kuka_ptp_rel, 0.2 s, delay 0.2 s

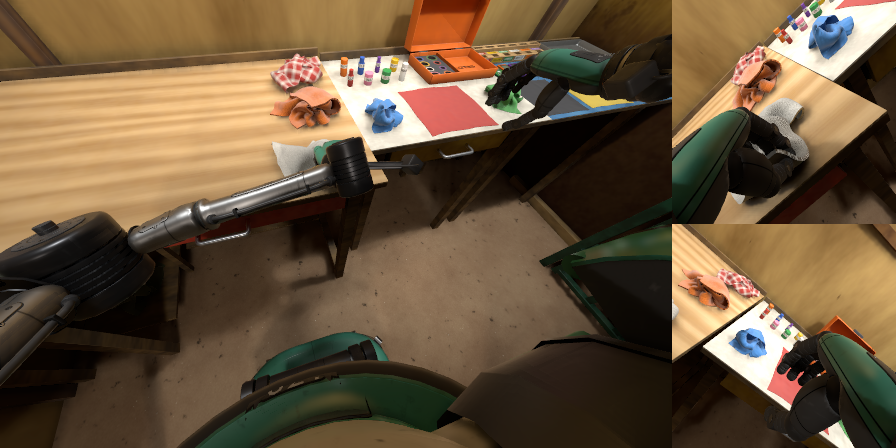R joints 71 123 -64 126 105 -25 -3, 434 -447 1013, 34 3 -94, 93 11 34, 40, tips 15 19 124, 21 74 125, 4 75 125, -12 75 121, -28 77 109. L joints 71 3 -81 98 15 -89 75, 485 -156 857, 20 -3 -98, -96 18 -20, 0, tips 16 -48 120, 22 -60 125, 4 -58 124, -12 -54 121, -27 -56 109. Torso joints 206. Base. Head -17 49. Camera 145 -23 1239, 49 -20 -85, -29 -96 5

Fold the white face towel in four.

L: PTP_REL {A1 0.86, A2 1.44, A3 1.50, A4 1.59, A5 1.90, A6 0.66, A7 -2.53}
